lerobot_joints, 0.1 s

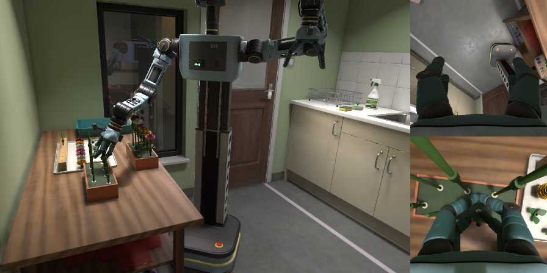R joints 16 19 -15 77 -3 -71 145, 555 -352 125, 37 -34 -87, -67 -75 0, 0, tips 19 -6 131, 19 7 130, -19 9 131, -19 -9 131. L joints 127 79 -100 94 -81 116 -73, 406 451 547, 0 0 -100, 0 -100 0, 112, tips 19 66 131, 19 -66 131, -19 -66 131, -19 66 131. Torso joints 881. Base. Camera 1543 379 578, -93 -24 -29, -26 96 3
{"right_j1.pos": 16.4, "right_j2.pos": 18.8, "right_j3.pos": -14.6, "right_j4.pos": 77.2, "right_j5.pos": -2.7, "right_j6.pos": -71.0, "right_j7.pos": 145.2, "right_grip.pos": 0, "right_thumb_x.pos": 18.6, "right_thumb_y.pos": -6.4, "right_thumb_z.pos": 130.8, "right_index_x.pos": 18.6, "right_index_y.pos": 7.2, "right_index_z.pos": 130.5, "right_middle_x.pos": -18.6, "right_middle_y.pos": 8.7, "right_middle_z.pos": 131.5, "right_ring_x.pos": -18.6, "right_ring_y.pos": -9.0, "right_ring_z.pos": 131.4, "left_j1.pos": 127.1, "left_j2.pos": 79.3, "left_j3.pos": -100.1, "left_j4.pos": 94.4, "left_j5.pos": -80.8, "left_j6.pos": 115.7, "left_j7.pos": -73.4, "left_grip.pos": 100, "left_thumb_x.pos": 18.6, "left_thumb_y.pos": 66.1, "left_thumb_z.pos": 131.0, "left_index_x.pos": 18.6, "left_index_y.pos": -66.1, "left_index_z.pos": 131.0, "left_middle_x.pos": -18.6, "left_middle_y.pos": -66.1, "left_middle_z.pos": 131.0, "left_ring_x.pos": -18.6, "left_ring_y.pos": 66.1, "left_ring_z.pos": 131.0, "t1.pos": 880.7, "forward.pos": 0.0, "left.pos": 0.0, "turn_left.pos": 0.0}

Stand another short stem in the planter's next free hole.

{"right_j1.pos": 16.2, "right_j2.pos": 18.5, "right_j3.pos": -14.7, "right_j4.pos": 76.3, "right_j5.pos": -3.1, "right_j6.pos": -70.0, "right_j7.pos": 145.5, "right_grip.pos": 0, "right_thumb_x.pos": 18.6, "right_thumb_y.pos": -5.8, "right_thumb_z.pos": 130.0, "right_index_x.pos": 18.6, "right_index_y.pos": 4.8, "right_index_z.pos": 129.4, "right_middle_x.pos": -18.6, "right_middle_y.pos": 4.2, "right_middle_z.pos": 130.0, "right_ring_x.pos": -18.6, "right_ring_y.pos": -4.6, "right_ring_z.pos": 130.0, "left_j1.pos": 127.1, "left_j2.pos": 79.3, "left_j3.pos": -100.1, "left_j4.pos": 94.3, "left_j5.pos": -80.7, "left_j6.pos": 115.8, "left_j7.pos": -73.4, "left_grip.pos": 100, "left_thumb_x.pos": 18.6, "left_thumb_y.pos": 66.1, "left_thumb_z.pos": 131.0, "left_index_x.pos": 18.6, "left_index_y.pos": -66.1, "left_index_z.pos": 131.0, "left_middle_x.pos": -18.6, "left_middle_y.pos": -66.1, "left_middle_z.pos": 131.0, "left_ring_x.pos": -18.6, "left_ring_y.pos": 66.1, "left_ring_z.pos": 131.0, "t1.pos": 880.5, "forward.pos": -0.2, "left.pos": -0.1, "turn_left.pos": 0.0}
